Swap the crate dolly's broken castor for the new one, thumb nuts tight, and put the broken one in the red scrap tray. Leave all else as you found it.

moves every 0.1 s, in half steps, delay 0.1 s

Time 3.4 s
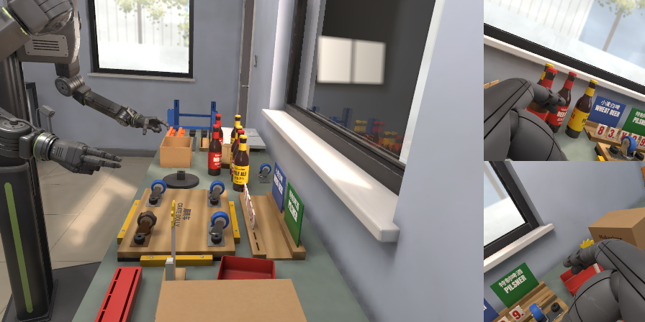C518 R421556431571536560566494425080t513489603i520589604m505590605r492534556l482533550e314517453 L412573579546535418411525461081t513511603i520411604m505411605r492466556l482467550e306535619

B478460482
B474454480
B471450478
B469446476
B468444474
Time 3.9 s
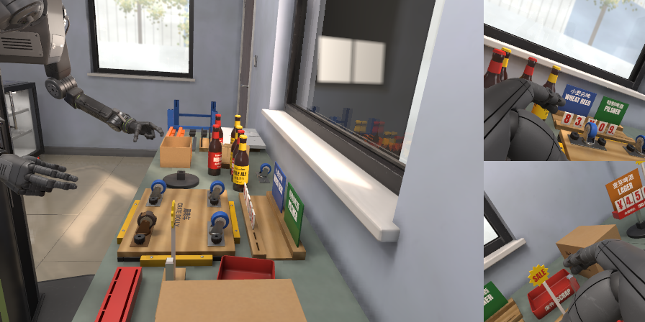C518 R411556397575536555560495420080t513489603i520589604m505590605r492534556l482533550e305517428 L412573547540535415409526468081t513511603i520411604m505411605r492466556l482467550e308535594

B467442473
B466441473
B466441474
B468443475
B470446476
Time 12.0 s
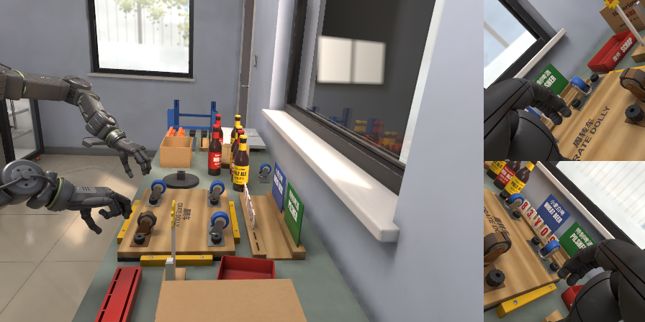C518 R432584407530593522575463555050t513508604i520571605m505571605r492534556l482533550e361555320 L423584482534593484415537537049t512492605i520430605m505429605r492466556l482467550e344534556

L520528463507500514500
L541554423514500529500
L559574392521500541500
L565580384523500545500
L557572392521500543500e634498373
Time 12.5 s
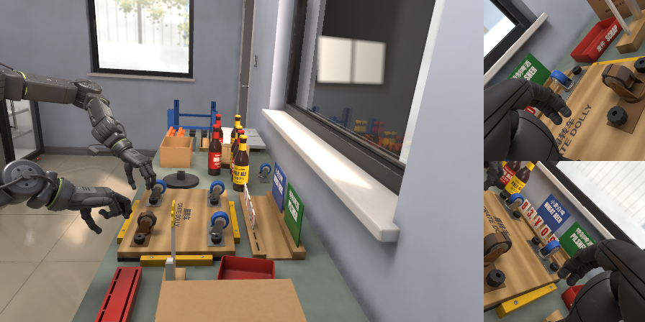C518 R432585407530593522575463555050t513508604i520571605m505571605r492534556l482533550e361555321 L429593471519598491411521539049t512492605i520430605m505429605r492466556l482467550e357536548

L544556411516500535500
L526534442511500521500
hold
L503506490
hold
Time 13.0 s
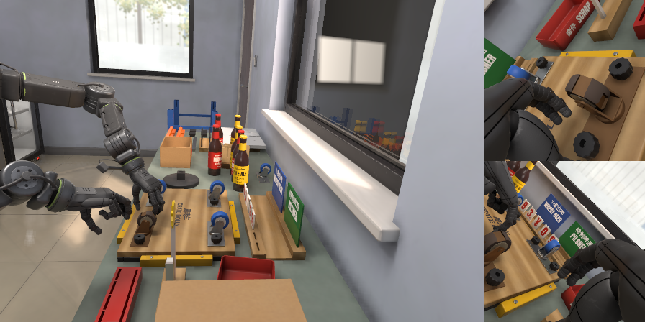C518 R432585407530593522575463555050t513508604i520571605m505571605r492534556l482533550e361555320 L436602457500600500409500540049t512492605i520430605m505429605r492466556l482467550e376536529

hold
hold
L498510500t500497500i500503500m500503500
L496522500t500495500i500505500m500505500
L496532500i500505500m500505500
L496536500t500495500i500505500m500505500
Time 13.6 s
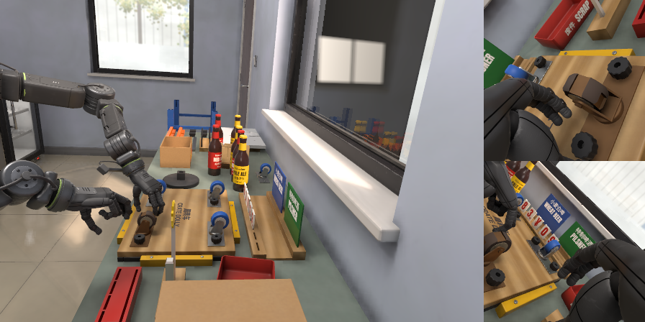C518 R432585407530593522575463555050t513508604i520571605m505571605r492534556l482533550e361555320 L436604457500600501409500540045t512490605i520432605m505432605r492466556l482467550e377537528

L498528500t500496500i500505500m500505500
L498520500t500496500i500505500m500505500
L498510502t500496500i500505500m500505500
Lt500496500i500505500m500505500
Lt500495500i500505500m500505500
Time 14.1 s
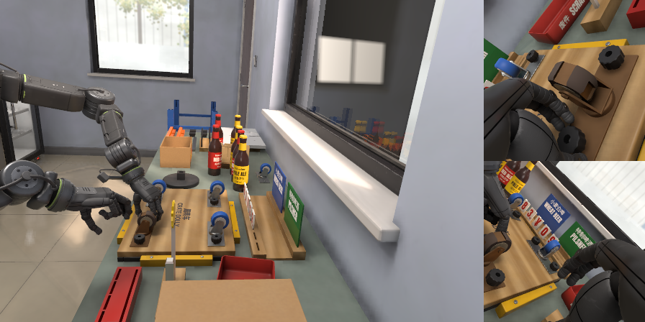C518 R432585407530593522575463555050t513508604i520571605m505571605r492534556l482533550e361555320 L436609457500600501409500540031t513483605i520440605m505439605r492466556l482467550e376540527

Lt500495500i500505500m500505500
Lt500500499i500505500m500505500
Lt500501500i500505500m500505500
Lt500498500i500501500m500501500
Lt501485497i499505498m500505498r500500499l501500499
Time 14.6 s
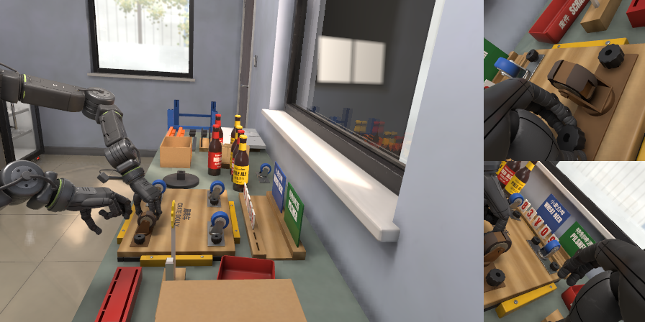C518 R432585407530593522575463555050t513508604i520571605m505571605r492534556l482533550e361555320 L436610457501600500409500540023t513482605i520446606m505446606r492466556l482467550e376540527

Lt502472491i498510496m500510495r500500497l501500498
L498498502500498500500t504465485i497515494m499514492
L500498502500486500500t503467486m499514493l501500498
L500498504500474500500t502471489i498514495r500500498l500500498
L500498504500466500500t502469488i498515495r500500498
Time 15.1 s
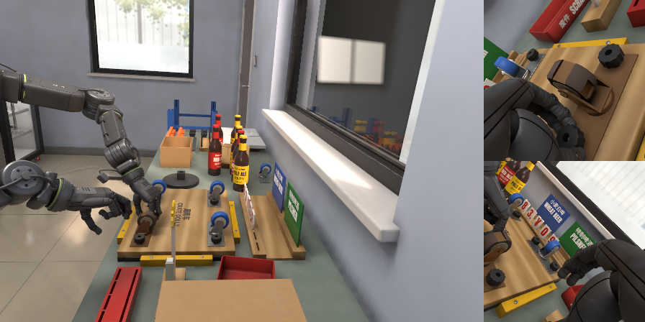C518 R431585407530593522575463555050t513508604i520571605m505571605r492534556l482533550e361555320 L436610457500600500408500539019t513478604i519447605m505447605r492466553l483467548e376541527

L500498504500466500500t503468486i498516494m500515493r500500498l500500498
L500498504500470500500i498515494r500500498e505506488
L500498504500474498500r500500498l500499498
L498498504500478498500
L498498504500480500500t507467486i497514495r500499498l500499498
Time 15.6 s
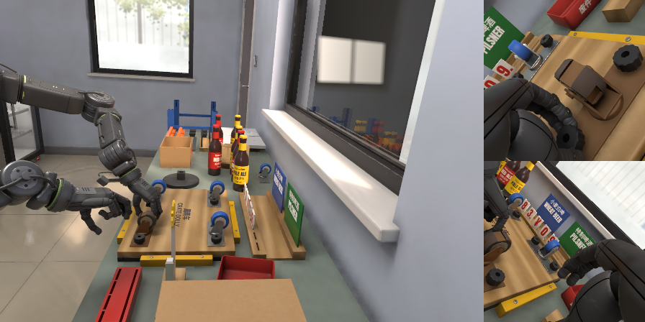C518 R432585407530593522575463555050t513508604i520571605m505571605r492534556l482533550e361555320 L436610457500600500402500519018t510478604i521448605m506447605r492466550l482467545e377543525

L498498504500486500500
hold
hold
Lt509468486m498516492r499499499l500499499
hold
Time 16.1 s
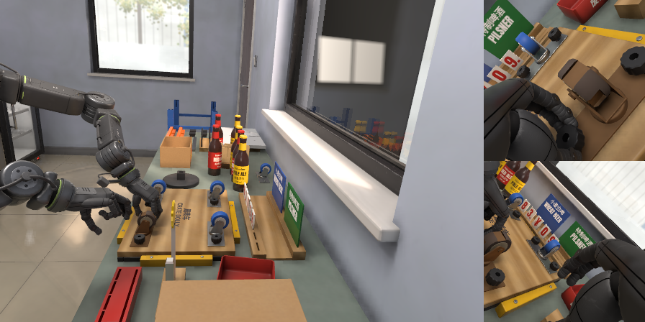C518 R432585407530593522575463555050t513508604i520571605m505571605r492534556l482533550e361555320 L436610457500600500401500511018t509478604i521448605m506446605r492466548l482466543e377544524

hold
L500498504500494500500
L500498504500488500500t510468486i496515494r500499499
L500498504500484500500
L500498504500482500500
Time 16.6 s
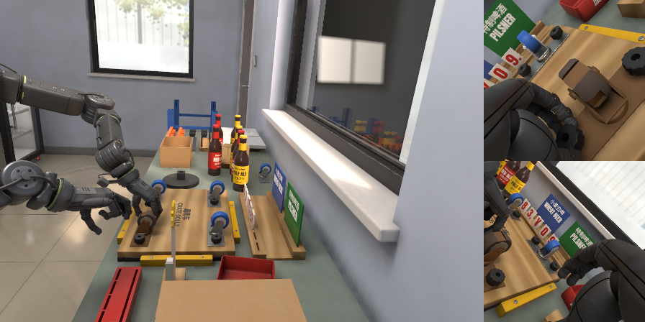C518 R432585407530593522575463555050t513508604i520571605m505571605r492534556l482533550e361555320 L436610457500600500400500507018t509478604i521448605m504447605r491464547l482465542e377544524

L500498504500482500500
L498498504500482500500t512468486m500515493
L498498506502482500500
L498498506502480500500
L498498506502480500500t514468486
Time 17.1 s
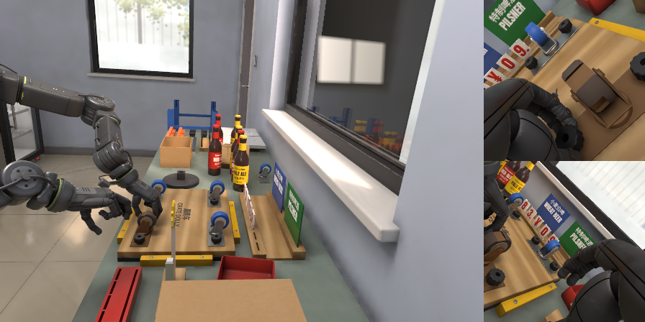C518 R432585407530593522575463555050t513508604i520571605m505571605r492534556l482533550e361555320 L436610457500600500400500497018t508477604i520448605m504447605r491464547l482465542e378545522

L498498506500480500500
L498498506500480500500
L498498506500480500500e507500488
L498498504500480500500t514468485i497516493
L498498504500480500500e511490485
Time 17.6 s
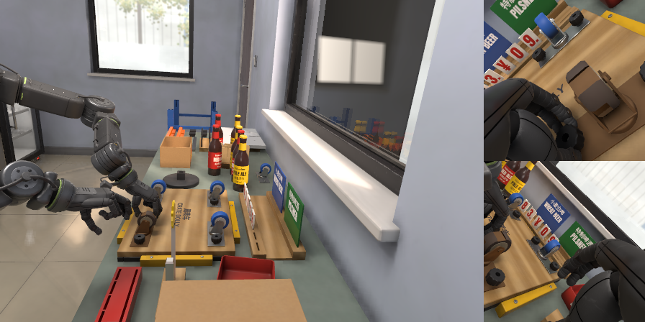C518 R432585407530593522575463555050t513508604i520571605m505571605r492534556l482533550e361555320 L436610457500600500401500484018t509478604i520448605m504447605r491464547l482465542e378546520

L498498504500482500500
L498498504500482500500e513484485
hold
Lt505468486i496519492m500512494
hold
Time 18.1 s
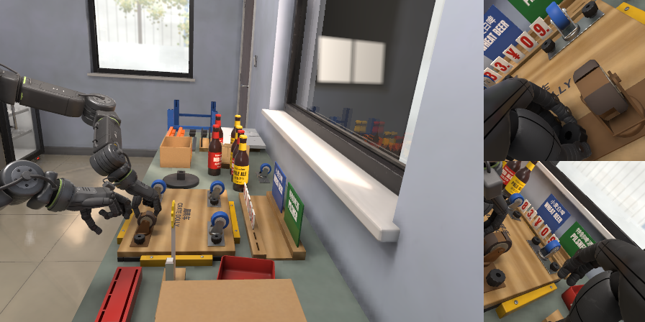C518 R432585407530593522575463555050t513508604i520571605m505571605r492534556l482533550e361555320 L436610458500600500404500474016t521478604i520446605m504450604r491464547l482465542e380544518

Lt499469486m501509495
hold
Lt497469487m501509496
Lt497476492i499514495m500507497
Lt499491498i500505499m500503499
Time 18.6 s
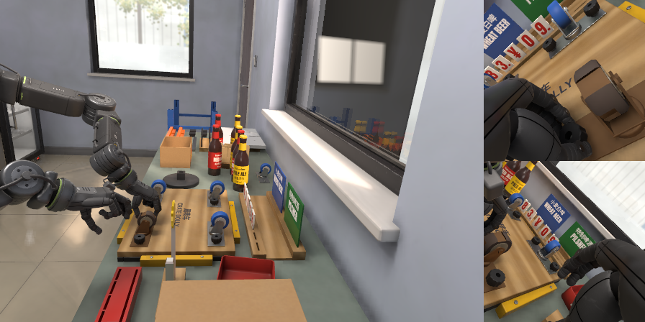C518 R432585407530593522575463555050t513508604i520571605m505571605r492534556l482533550e361555320 L436610458500600500404500473017t521477604i518446605m504450604r491464547l482465542e381544518

Lt501500500i500499500m500500499
Lt501501500m500499500
Lt501501500i499498500m500498500
Lt501501499i499498500m500498500
Lt499504499i500494500m500493500r500501501l500500501
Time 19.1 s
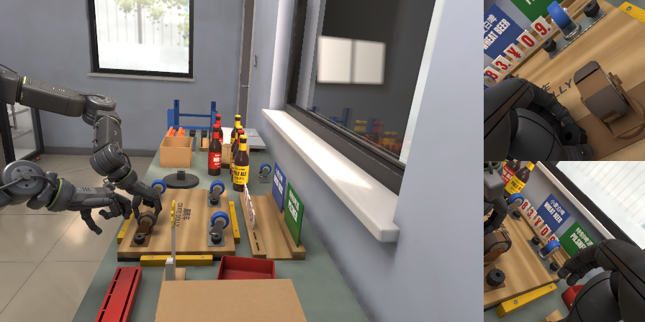C518 R432585407530593522575463555050t513508604i520571605m505571605r492534556l482533550e361555320 L436610458500600500404500473022t521480605i518444606m504448604r491464547l482465542e381544517

Lt495506500i501493500m501488500l501502502
Lt493505501m501488501r500500504l500501503
Lt494502501i501497500m501494501r500501503l501502505
Lt496500500r500501506
Lm501501500l500500503
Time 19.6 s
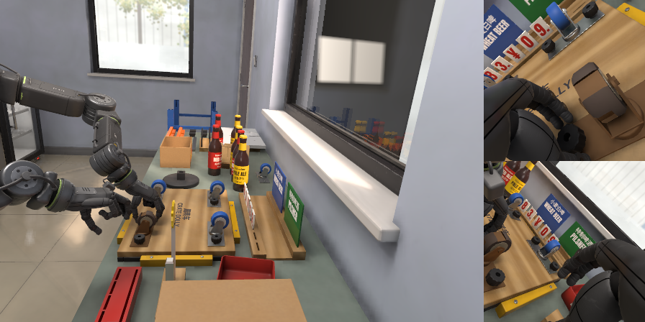C518 R432585407530593522575463555050t513508604i520571605m505571605r492534556l482533550e361555320 L436610458500600500404500473037t515486605i519437606m505435605r491465550l482467546e381544517

L500500502r500501504l500500502
L508500503t499500500r500500502
L518500505l500500501
L524500496l500500501
L525500488
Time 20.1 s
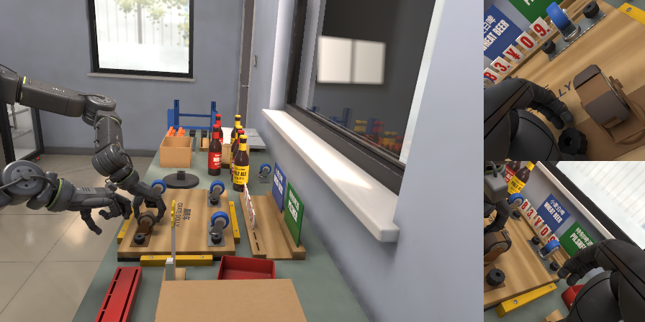C518 R432585407530593522575463555050t513508604i520571605m505571605r492534556l482533550e361555320 L438610458499600500404500473038t513487605i519436606m505436605r492466555l482467549e381544517

L527500486t500496500
L530500492t502493500
L530500502t502490500
L529498514t501488499
L522498525t499486499
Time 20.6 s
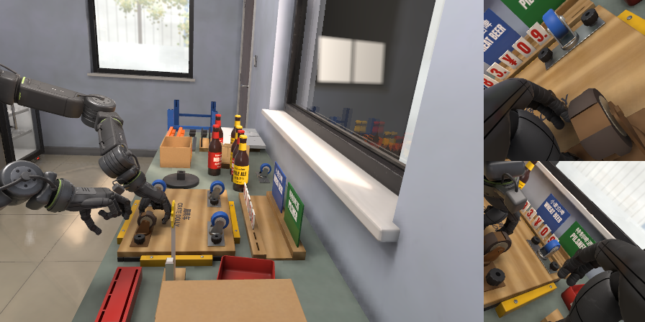C518 R432585407530593522575463555050t513508604i520571605m505571605r492534556l482533550e361555320 L443610456499600500404499473043t516492605i519436606m505436605r492466555l482467550e382544513

L512498533t496488498
L498498536t494492499
L486498533t493497499e492492525
L476500526t493501500
L469500514t495505501
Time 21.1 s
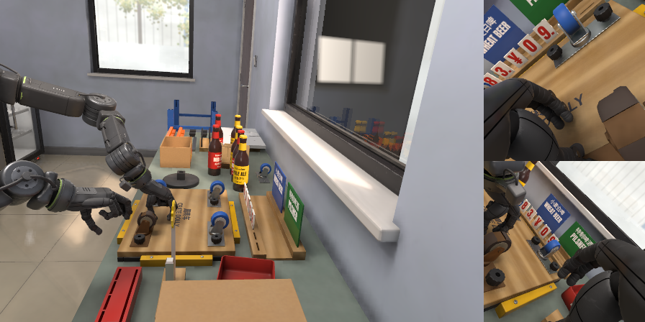C518 R432585407530593522575463555050t513508604i520571605m505571605r492534556l482533550e361555320 L445609461500600500404500473026t514475603i519436606m505436605r492466555l482467550e382544516

L466500502t496508501
L469500490t499510501
L475500480t501512501
L484500471t503512502
L496500466t506510502
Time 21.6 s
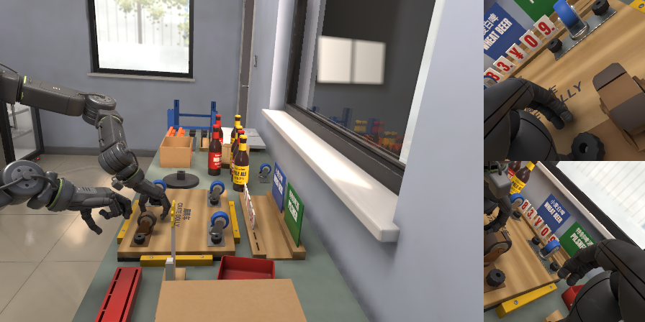C518 R432585407530593522575463555050t513508604i520571605m505571605r492534556l482533550e361555320 L440610461500600500404500473033t506482603i519436606m505436605r492466555l482467550e380543519

L508498467t509506501
L519498477t510501501
L527498486t510496500
L530498500500498498500t507493500
L527498512t503491500
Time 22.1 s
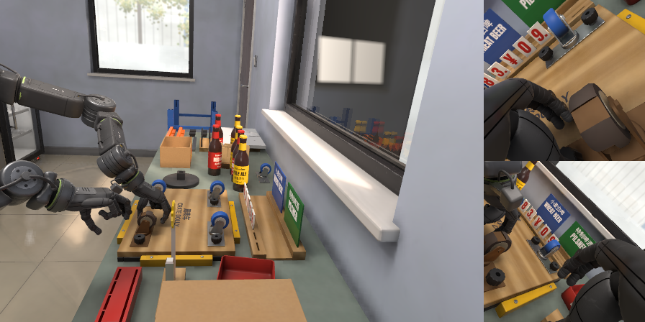C518 R432585407530593522575463555050t513508604i520571605m505571605r492534556l482533550e361555320 L442610456499600500404500473044t516493605i519436606m505436605r492466555l482467550e382544514

L520498523t500491500
L510498529t497492500e499490512
L498498534t495493499
L486500533t492495499
L476500528t490499500
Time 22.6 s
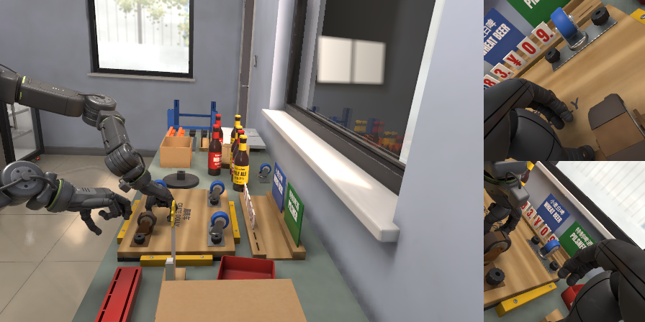C518 R432585407530593522575463555050t513508604i520571605m505571605r492534556l482533550e361555320 L446609460500600500404500472031t522480604i519436606m505436605r492466555l482467550e382543514

L467500518t488504501
L464502504t489509501
L465502490t493513501
L475502478t497514501
L484500471t501513501
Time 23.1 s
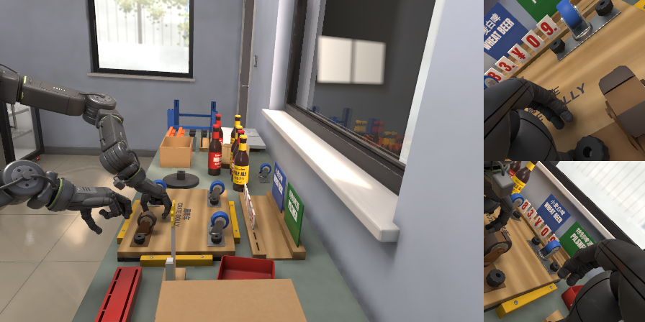C518 R432585407530593522575463555050t513508604i520571605m505571605r492534556l482533550e361555320 L440609462500600500404500472031t506480603i519436606m505436605r492466555l482467550e380543519

L496498468t504509501
L508498469t507505501
L519498477t509501501
L525498486500500500500t510496501
L528498498t510492501
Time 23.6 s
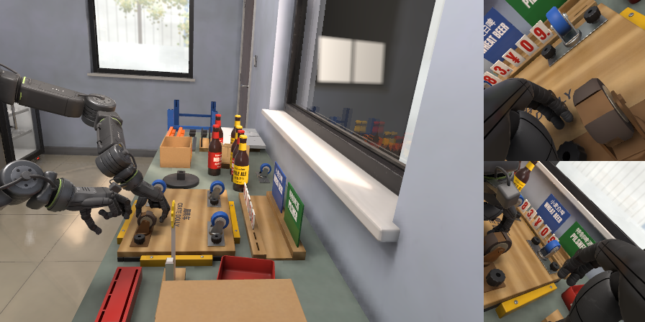C518 R431585407530593522575463555050t513508604i520571605m505571605r492534556l482533550e361555320 L441609457500600500404500473048t508497604i519436606m505436605r492466555l482467550e382544515

L527500512t507488501
L522500523t503486500
L512498531t499486499
L498498534t496488499e493490522
L486498533t493492499
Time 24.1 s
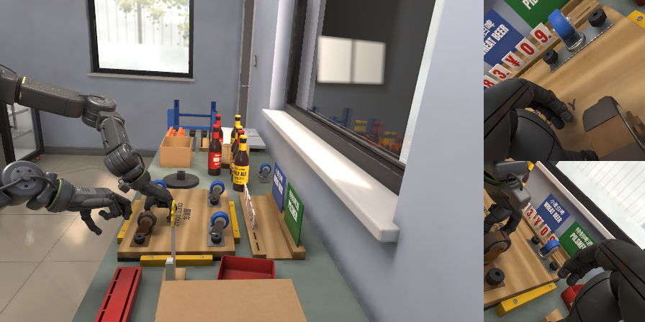C518 R432585407530593522575463555050t513508604i520571605m505571605r492534556l482533550e361555320 L446609459500600500404500472035t521484604i519436606m505436605r492466555l482467550e382544513

L476500526t491497500
L469500516t490503500
L464502504t491508501
L465502490t493512502
L473502480t496515502
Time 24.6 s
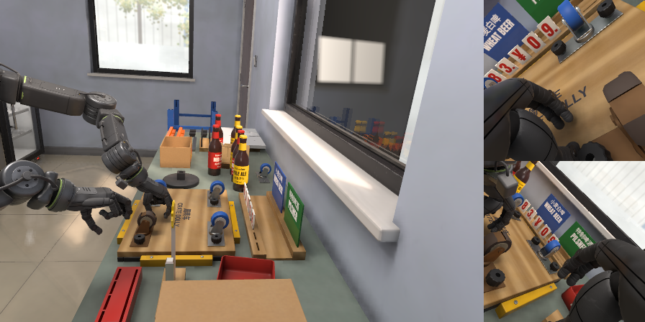C518 R432585407530593522575463555050t513508604i520571605m505571605r492534556l482533550e361555320 L442609463500600500404500472024t510473602i519436606m505436605r492466555l482467550e381543518

L480500471t500515502
L478498473t504512501e509498483
L475496478t507508501e507490490
L477496485t508504501e506490494
Lt504498500
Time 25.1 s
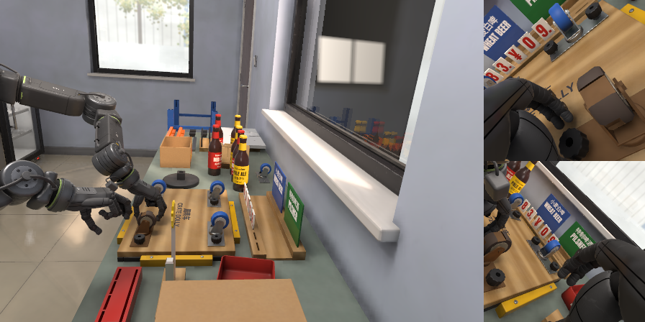C518 R432585407530593522575463555050t513508604i520571605m505571605r492534556l482533550e361555320 L437609458500600500404500473041t510490605i519436606m505436605r492466555l482467550e381543517

Lt502495500
Lt500494500
Lt500496500
hold
hold
hold
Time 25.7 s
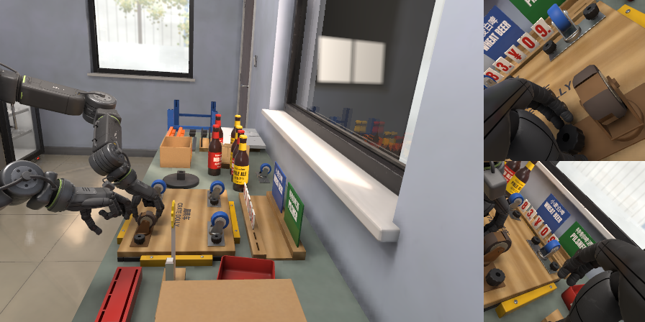C518 R432585407530593522575463555050t513508604i520571605m505571605r492534556l482533550e361555320 L436609457500600500404500473036t513485605i519436606m505436605r492466555l482467550e381542517

hold
L496498502
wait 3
L508500505
L520502507
L524502498
L523500488
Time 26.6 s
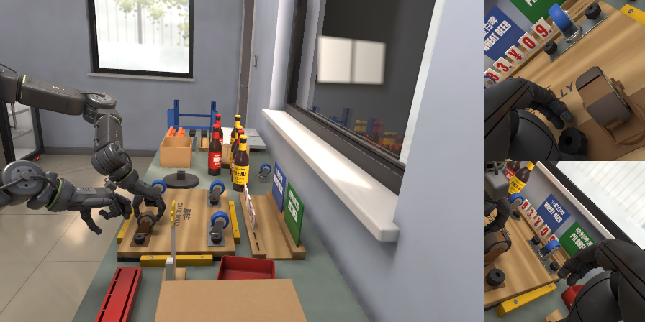C518 R432585407530593522575463555050t513508604i520571605m505571605r492534556l482533550e361555320 L438609458500600500404500473037t512486605i519436606m505436605r492466555l482467550e381542517

L525498488
L530498492t502494500
L532498502t503491500
L531498512t502488499
L522500525t500485499
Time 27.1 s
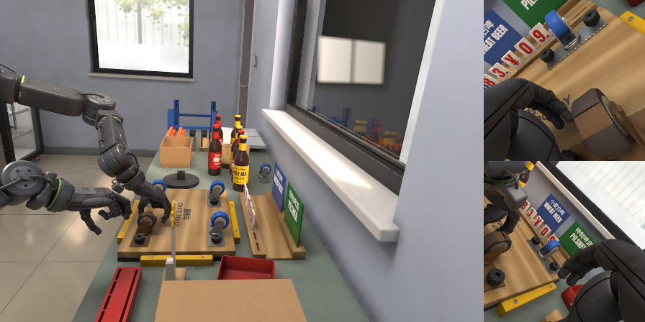C518 R431585407530593522575463555050t513508604i520571605m505571605r492534556l482533550e361555320 L443609456500600500404500473044t516493605i519436606m505436605r492466555l482467550e383543513

L512500533t496486498
L498498536t494490499
L486498533t492495499e492494525
L475500524t492501500e492492525
L469500514t494505500
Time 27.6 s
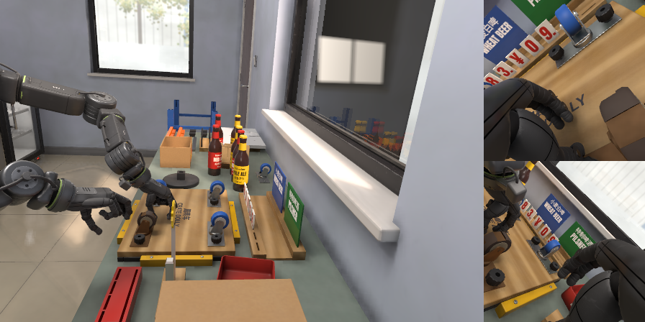C518 R432585407530593522575463555050t513508604i520571605m505571605r492534556l482533550e361555320 L445609462500600500404500472025t514474603i519436606m505436605r492466555l482467550e382542516

L468500500t496508501
L469498488t499510501
L477498479t501510502
L482498473t503511502
L480496473t506509502e509496483
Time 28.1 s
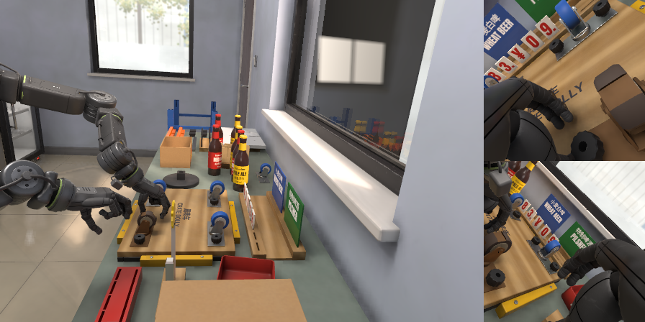C518 R432585407530593522575463555050t513508604i520571605m505571605r492534556l482533550e361555320 L439609461500600500404500473033t506482604i519436606m505436605r492466555l482467550e381542518

L475496478t508506501e507490490
L479496487t508502500
Lt503498500
Lt500496500
hold
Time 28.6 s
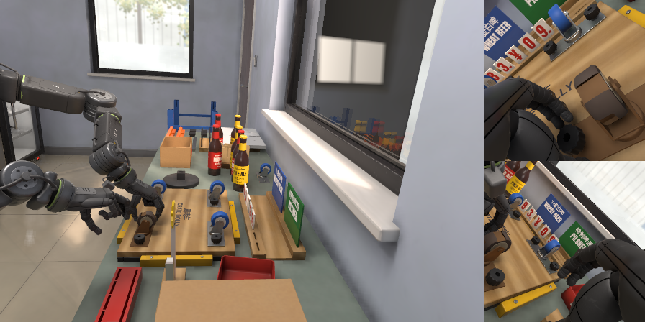C518 R432585407530593522575463555050t513508604i520571605m505571605r492534556l482533550e361555320 L436609458500600500404500473040t514489605i519436606m505436605r492466555l482467550e382541517

hold
hold
L508500503
L518502507
L524502498
L523500490
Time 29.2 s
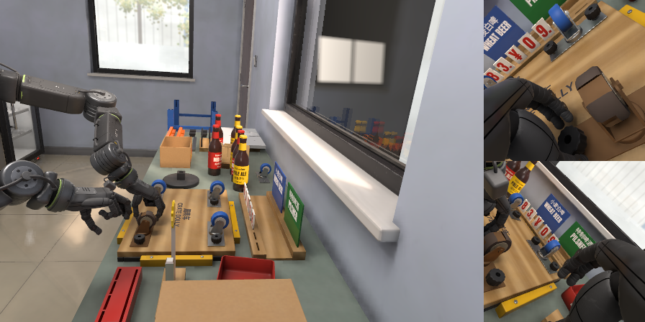C518 R432585407530593522575463555050t513508604i520571605m505571605r492534556l482533550e361555320 L437609458500600500404500473037t513486605i519436606m505436605r492466555l482467550e382541516

L525498488t500497500
L529498490t501493499
L532498502t502490499
L531498512t501487499
L522498525t499486499
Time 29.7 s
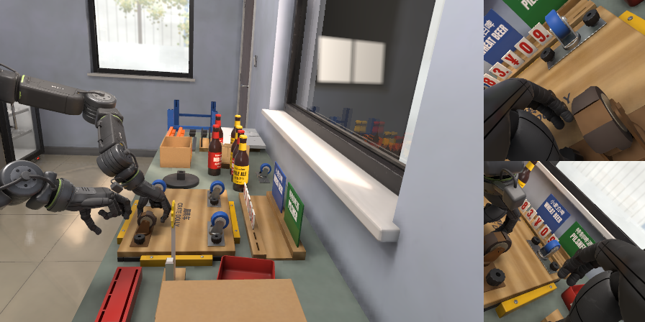C518 R431585407530593522575463555050t513508604i520571605m505571605r492534556l482533550e361555320 L442609456500600500404500473045t514494605i519436606m505436605r492466555l482467550e383541513

L512498533t496487499
L498498536t494491499
L486498533t492495499e492492525
L476500526t492501500
L469500514t494505500
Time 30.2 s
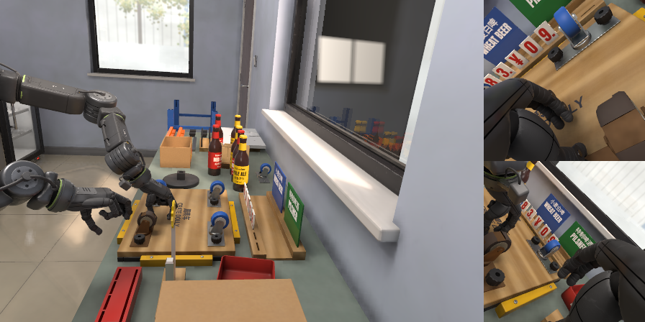C518 R432585407530593522575463555050t513508604i520571605m505571605r492534556l482533550e361555320 L445609461500600500404500472026t515475603i519436606m505436605r492466555l482467550e382540516

L468500502t496508501
L469500490t499509501
L477500479t501509501
L484500473t503509501
L496498468t505508501
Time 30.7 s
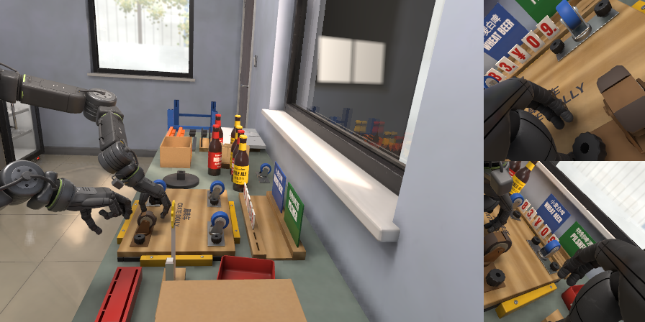C518 R432585407530593522575463555050t513508604i520571605m505571605r492534556l482533550e361555320 L440609462500600500404500473032t506481603i519436606m505436605r492466555l482467550e381540518

L508498467t508506501
L520496475t510502501
L529496486t510498501
L532496498t508493501
L531498510t505490500
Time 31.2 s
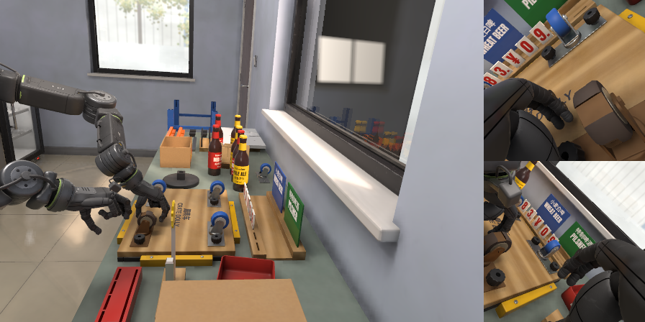C518 R431585407530593522575463555050t513508604i520571605m505571605r492534556l482533550e361555320 L441609456500600500404500473046t512495604i519436606m505436605r492466555l482467550e383541514

L527498508t502488500e505494490
L522494505t498490500
L514478501t496492500
L504462500500506500500t495497500
L480466501500538500500t496502500
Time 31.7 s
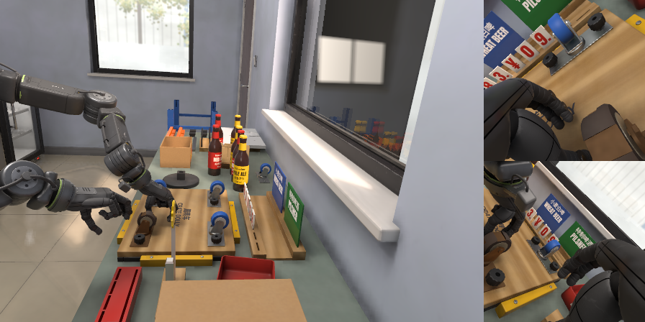C518 R432585407530593522575463555050t513508604i520571605m505571605r492534556l482533550e361555320 L446608457500600500404500473034t517483605i519436606m505436605r492466555l482467550e384540512

L458478503500576500500e476472568
L440492506500604500500e465470584
L434498506498612500500e463466581
L450498505498584500500
L470498504
